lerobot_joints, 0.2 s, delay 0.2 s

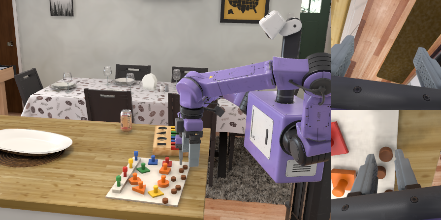R joints 112 82 53 136 -72 -92 1, 351 -283 44, 0 0 -100, -99 15 0, 30. L joints 170 28 22 108 -4 -89 55, 441 225 304, 0 0 -100, 0 100 0, 94. Torso joints 827. Base. Camera 659 1235 757, -13 -95 -29, -99 13 2
{"right_j1.pos": 111.7, "right_j2.pos": 81.6, "right_j3.pos": 53.4, "right_j4.pos": 136.1, "right_j5.pos": -71.6, "right_j6.pos": -92.4, "right_j7.pos": 0.7, "right_grip.pos": 32, "left_j1.pos": 169.5, "left_j2.pos": 27.6, "left_j3.pos": 22.4, "left_j4.pos": 107.8, "left_j5.pos": -4.3, "left_j6.pos": -89.1, "left_j7.pos": 54.9, "left_grip.pos": 100, "t1.pos": 827.3, "forward.pos": 0.0, "left.pos": 0.0, "turn_left.pos": 0.0}

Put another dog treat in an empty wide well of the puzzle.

{"right_j1.pos": 110.3, "right_j2.pos": 81.0, "right_j3.pos": 52.3, "right_j4.pos": 135.3, "right_j5.pos": -74.4, "right_j6.pos": -89.9, "right_j7.pos": 0.0, "right_grip.pos": 32, "left_j1.pos": 169.5, "left_j2.pos": 27.6, "left_j3.pos": 22.4, "left_j4.pos": 107.9, "left_j5.pos": -4.3, "left_j6.pos": -89.1, "left_j7.pos": 54.9, "left_grip.pos": 100, "t1.pos": 827.3, "forward.pos": -0.1, "left.pos": 0.0, "turn_left.pos": 0.0}
